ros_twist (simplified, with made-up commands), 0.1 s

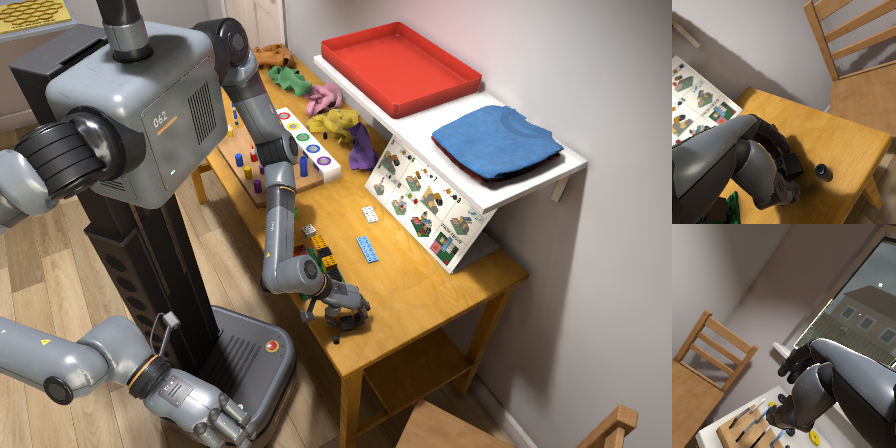R 419 -413 298, 47 -6 -88, 87 -15 47, 44, tips 17 16 124, 26 77 125, 6 77 125, -13 40 67. L 459 2 19, 1 0 -100, -85 -53 -1, 44, tips 17 -16 123, 26 -77 124, 6 -77 124, -13 -40 66. Base. Camera 662 -617 1045, -24 65 -72, 93 36 1

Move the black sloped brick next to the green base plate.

right_twist: {linear: {x: 0.000, y: 0.000, z: 0.000}, angular: {x: 0.00, y: 0.00, z: 0.00}}
right_gripper: {position: 0.045}
right_thumb: {thumb_x: 0.000, thumb_y: 0.000, thumb_z: 0.000}
right_index: {index_x: 0.000, index_y: 0.000, index_z: 0.000}
right_middle: {middle_x: 0.000, middle_y: 0.000, middle_z: 0.000}
right_ring: {ring_x: 0.000, ring_y: 0.000, ring_z: 0.000}
left_twist: {linear: {x: 0.000, y: 0.000, z: -0.006}, angular: {x: 0.00, y: 0.00, z: 0.00}}
left_gripper: {position: 0.042}
left_thumb: {thumb_x: 0.000, thumb_y: -0.029, thumb_z: 0.000}
left_index: {index_x: -0.005, index_y: 0.027, index_z: 0.000}
left_middle: {middle_x: 0.000, middle_y: 0.024, middle_z: 0.000}
left_ring: {ring_x: 0.000, ring_y: 0.000, ring_z: 0.000}
cmd_vel: {linear: {x: 0.000, y: 0.000}, angular: {z: 0.00}}
